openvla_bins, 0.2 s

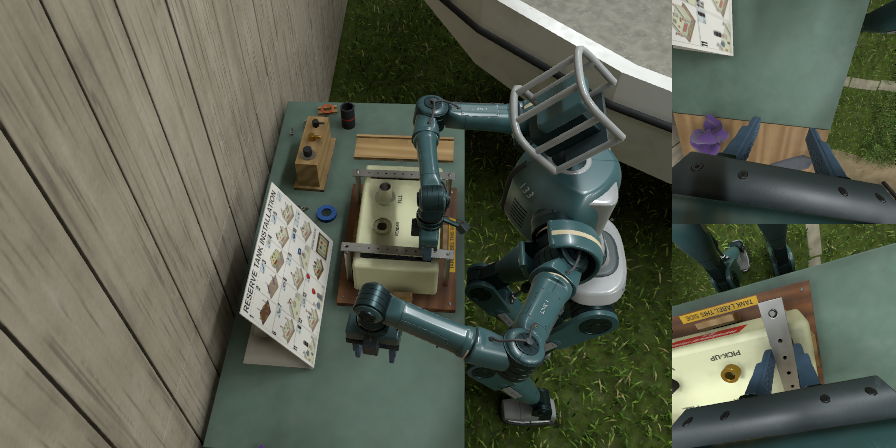R 241 71 1745, 5 63 78, -14 77 -62, 27. L 85 283 1439, 8 63 77, 97 13 -20, 64. Base. Camera 1593, -8 -62 -78

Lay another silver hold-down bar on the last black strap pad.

128 130 130 128 127 125 0 128 128 128 128 128 128 147 128 128 128
